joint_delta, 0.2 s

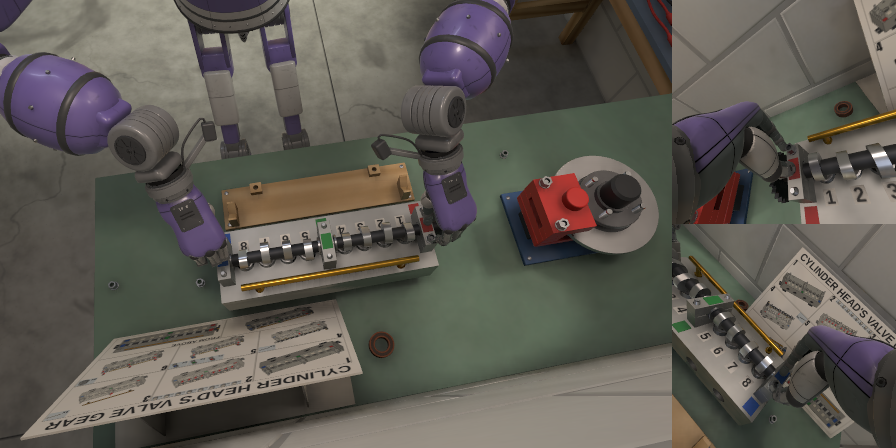R joints 115 37 -102 97 62 -56 55, 579 -79 158, -1 0 -100, 96 29 -1, 11, tips 13 28 125, 16 64 126, 6 43 74, -10 40 66. L joints 110 52 -95 90 56 -65 65, 613 283 159, 0 0 -100, -95 -30 0, 9, tips 14 -31 125, 15 -65 126, 6 -44 74, -10 -40 66. Torso joints 471. Base. Camera 843 51 868, -35 9 -93, 19 98 3

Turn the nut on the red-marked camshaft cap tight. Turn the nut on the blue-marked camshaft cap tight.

R497486505532474477547497t503502500i499500500m500500500r500500500 L497456506465503494503499t500500500i501503499m500501500r500500500 B500500500
